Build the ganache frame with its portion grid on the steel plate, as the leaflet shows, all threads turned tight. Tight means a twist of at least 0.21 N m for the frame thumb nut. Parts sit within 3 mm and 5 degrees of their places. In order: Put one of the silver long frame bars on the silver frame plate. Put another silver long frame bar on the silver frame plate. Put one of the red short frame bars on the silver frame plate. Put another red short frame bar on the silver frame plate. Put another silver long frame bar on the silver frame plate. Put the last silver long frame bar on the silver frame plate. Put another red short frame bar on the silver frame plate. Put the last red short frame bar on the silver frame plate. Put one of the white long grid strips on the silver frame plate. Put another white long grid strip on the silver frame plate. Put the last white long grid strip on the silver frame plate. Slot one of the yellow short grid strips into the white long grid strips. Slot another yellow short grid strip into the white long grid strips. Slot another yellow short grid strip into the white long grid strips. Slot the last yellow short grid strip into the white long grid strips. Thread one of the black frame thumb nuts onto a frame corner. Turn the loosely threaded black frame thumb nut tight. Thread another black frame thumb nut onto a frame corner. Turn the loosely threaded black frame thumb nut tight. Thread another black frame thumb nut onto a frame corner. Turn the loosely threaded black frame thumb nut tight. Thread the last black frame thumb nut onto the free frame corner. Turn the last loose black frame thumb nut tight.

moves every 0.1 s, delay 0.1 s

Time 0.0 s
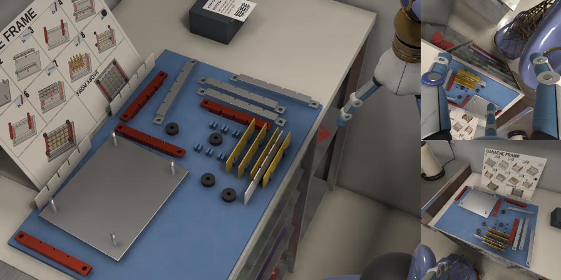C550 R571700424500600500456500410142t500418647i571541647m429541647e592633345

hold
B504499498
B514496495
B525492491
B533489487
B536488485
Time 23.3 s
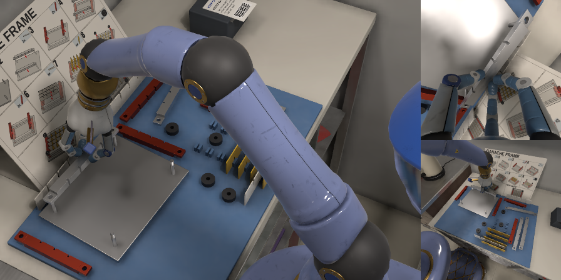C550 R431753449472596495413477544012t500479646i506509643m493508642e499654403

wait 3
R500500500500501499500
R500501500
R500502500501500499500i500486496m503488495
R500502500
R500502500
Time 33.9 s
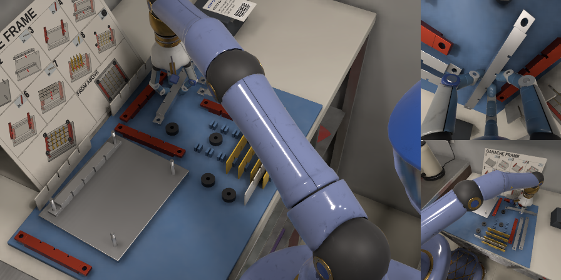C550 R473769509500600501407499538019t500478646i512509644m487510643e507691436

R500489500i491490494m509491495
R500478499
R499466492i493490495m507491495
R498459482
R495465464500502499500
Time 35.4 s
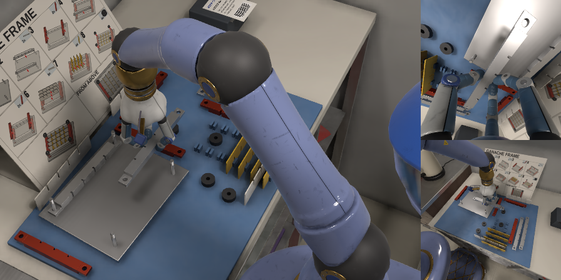C550 R463751447502600500414502550013t500478646i506509642m493509642e505644392

R492502450
R495506464499501499500
R497508479
R498505491499501500500
hold
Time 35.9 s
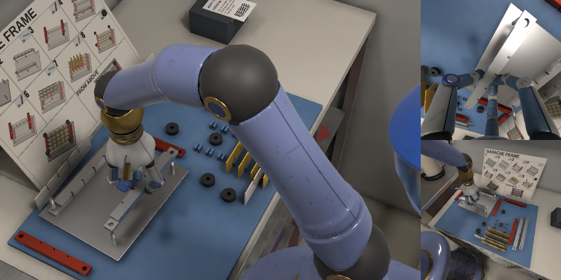C550 R460753428504600498415504553013t500478646i506509642m493509642e506641385

hold
hold
R501500500
R501502500500499499500
R501504500501498499500
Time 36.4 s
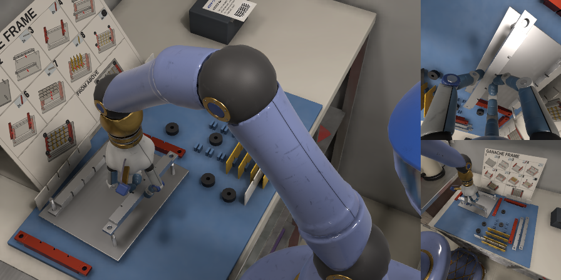C550 R460754427504600498415504553013t500478646i506509642m493509642e505641385

R501505500
R501505499
R500504500
R500504500t500517492i494490495m506491495
R500503500
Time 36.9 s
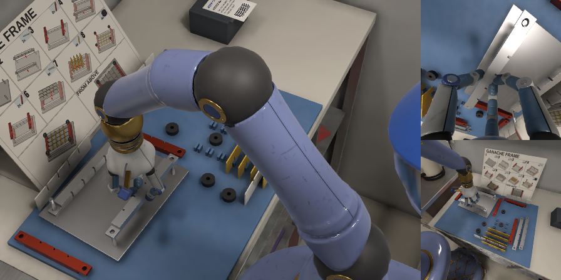C550 R460757427504600499415504552013t500478646i506509642m493509642e504642386

hold
hold
hold
R500500500
R500503500
R500504500
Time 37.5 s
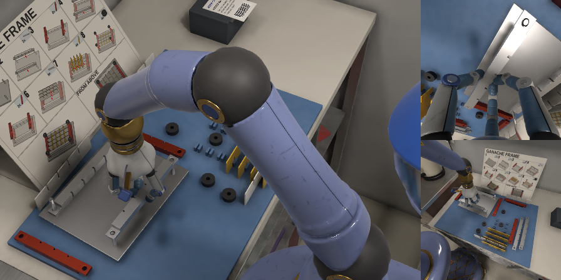C550 R460758427504600499415504552013t500478646i506509642m493509642e503643386

R500504500
R501503501
hold
R500501501
R499501501
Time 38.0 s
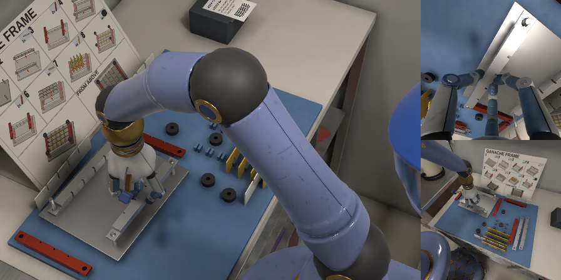C550 R460759427504600498415504552013t500478646i506509642m493509642e503643386

R499501499
R499500498
R500501498
R502500499
R502501500
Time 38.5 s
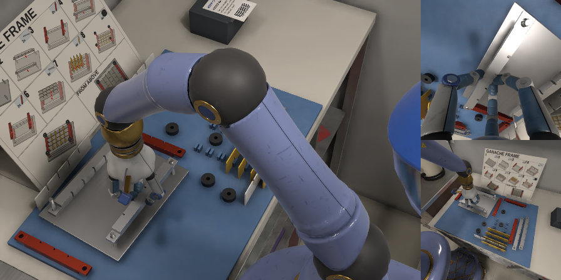C550 R460759426504600499415504552013t500478646i506509642m493509642e503643386

R501503501
R500505501
R500505500
R500505500
R500505500
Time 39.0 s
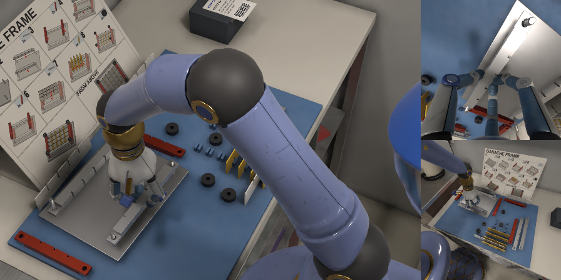C550 R460762427504600499415504552013t500479646i506509642m493509642e502644387

R500505500
R500505500
R501505500
R501505499
R501504499
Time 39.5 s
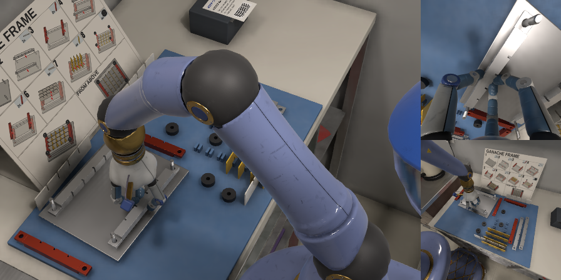C550 R460765427504600499415504552013t500479646i506509642m493509642e500646388

R501505499
R501504500
hold
R501500499
hold
hold
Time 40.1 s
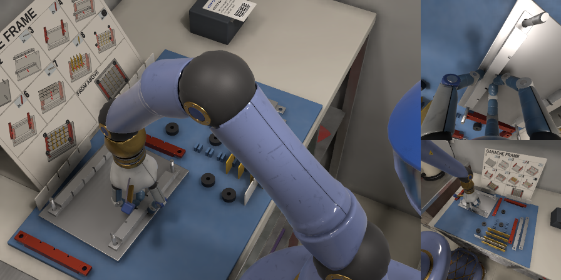C550 R460767426504600499415504552013t500479646i506510642m493510642e499646388

Rt500509496i496494497m504495497
R501499500t500501500i500499500m500499500
Rt500499500i501500500m499500500
R500499500t500498500i501500500m499500500
Rt500498500i502500500m498500500
R500497500t500498500i503501500m497501500
R500488500t500495500i511503502m490503502
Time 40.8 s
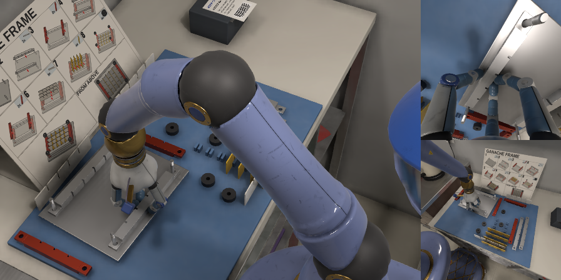C550 R460766426504600499415504552019t500476647i508511642m491511642e500646388

R500478502t500498500i511502503m490502503
R499471512501500501500t500499500i510502503m491502503
R498471526502500503500i507501502m494501502
R496480544502500505500m495500501
R495492557503500506500i503500501m497500501
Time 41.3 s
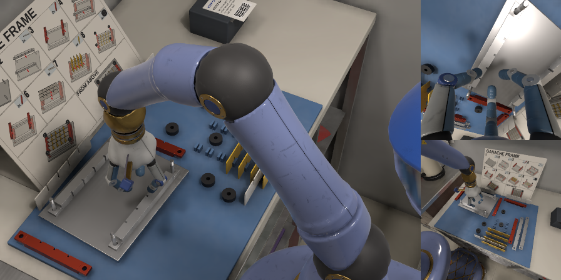C550 R459753437500600501415500552035t500473647i521514646m479513646e505643390

R495499564504499507500m498500501
R495500565504499508500
R495500565505500508500i501500500m499500500
R495501566505500508500
R495501566505500508500
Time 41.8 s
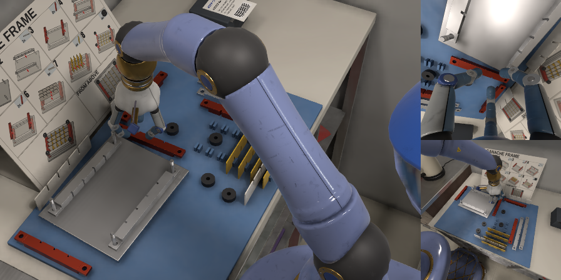C550 R457753472488599507415486551037t500473647i523514646m477513646e504653408

R495501565505500508500
R495504560504500507500
R495508552504500507500
R497514536
R498517518502500503500
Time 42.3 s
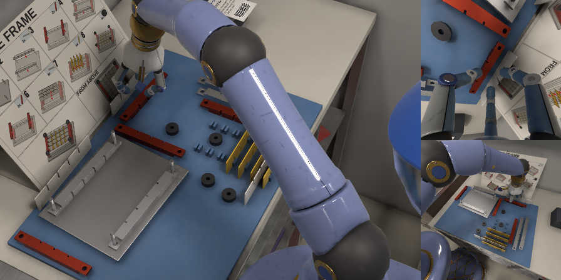C550 R455755499478597513417474550037t500473647i523514646m477513646e506666423

R499512506502500502500
hold
hold
hold
R499500500
hold
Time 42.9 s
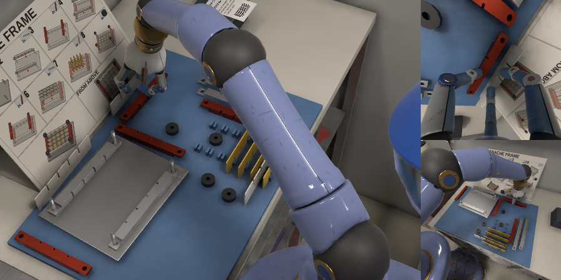C550 R455759502476596514418472549037t500473647i523514646m477513646e506670426

R500504500
R500511499
R500515499
R500516499
R500513500
R500509500
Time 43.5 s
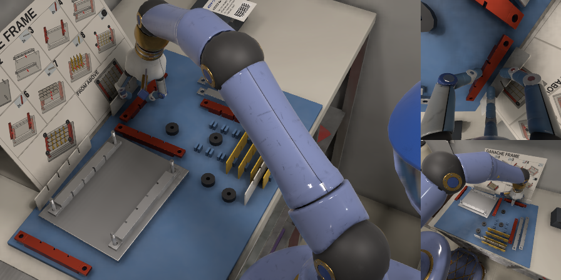C550 R454766502476596514418472549037t500473647i523514646m477513646e505673427

R501504499
R503501498
R505500498
R505500498
R505500497
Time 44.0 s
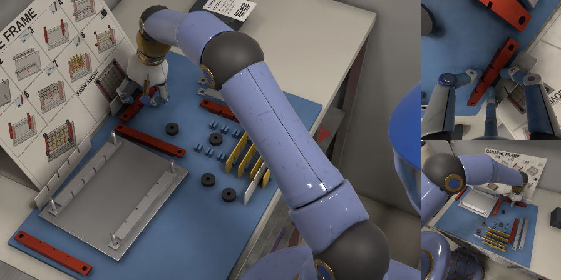C550 R455767501476596514418472549038t500473647i523514646m477514646e506673427

R505500497
R505500497
R505500497i500498500m500498500
R503500498499500498500
R500500500497500495500m500497500
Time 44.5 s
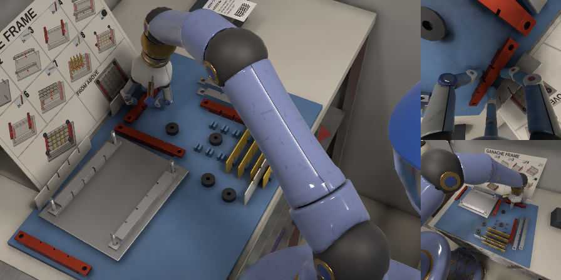C550 R458767499476596514418472549038t500473647i523514646m477515646e507670426

R498502502495500491500
R497503502493500488500m500496500
R497504502493500487500m499497501
R498504502493500488500
R499503501495500491500t500505500i501500500m504496500
